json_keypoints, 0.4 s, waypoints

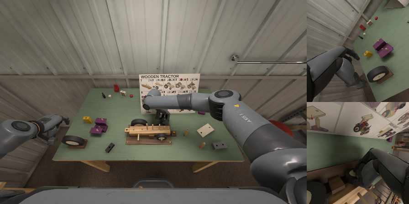R 484 -54 867, -67 7 -74, 45 -75 -48, 0, tips 23 44 80, 24 48 124, 6 44 75, -13 40 67. L 361 460 1030, 0 29 -96, -100 0 0, 48, tips 17 -3 123, 28 -90 125, 6 -44 75, -13 -40 66. Base. Head 0 50. Camera 127 0 1527, 64 0 -77, 0 -100 0
{"right": {"points": [563.9, -63.0, 955.9, 479.1, -46.6, 872.0, 488.1, -61.6, 862.3], "thumb": [23.3, 43.9, 80.5], "index": [23.5, 47.5, 124.0], "middle": [5.6, 43.6, 75.0], "ring": [-13.1, 40.3, 66.5]}, "left": {"points": [360.8, 425.3, 1145.4, 326.6, 459.6, 1030.6, 394.6, 459.7, 1030.4], "thumb": [16.8, -2.5, 123.3], "index": [27.5, -90.1, 124.9], "middle": [5.6, -44.1, 74.8], "ring": [-13.1, -40.0, 66.4]}, "base": [0.0, 0.0, 0.000], "head": [0.002, 0.873]}

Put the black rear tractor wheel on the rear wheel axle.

{"right": {"points": [563.9, -62.9, 955.9, 479.1, -46.4, 872.0, 488.1, -61.5, 862.3], "thumb": [23.8, 44.1, 80.1], "index": [23.6, 47.2, 124.2], "middle": [5.6, 43.3, 75.2], "ring": [-13.0, 40.5, 66.9]}, "left": {"points": [361.0, 425.5, 1145.3, 315.5, 460.1, 1030.4, 406.3, 460.0, 1030.3], "thumb": [16.8, 9.6, 123.3], "index": [28.6, -101.5, 125.0], "middle": [5.6, -65.9, 116.9], "ring": [-13.1, -51.0, 105.6]}, "base": [0.1, 0.0, 0.000]}
